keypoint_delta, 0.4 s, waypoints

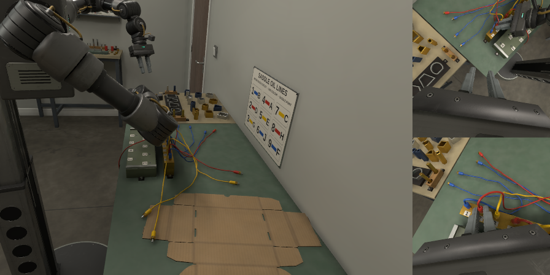R -148 509 1111, 54 70 47, 66 0 -75, 11. L -269 312 1321, 28 91 -29, -73 1 -69, 27. Base. Camera 1496, 4 44 90, 100 -9 0

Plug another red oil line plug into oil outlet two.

R500511500505503491491503507 L500500500 B500500500
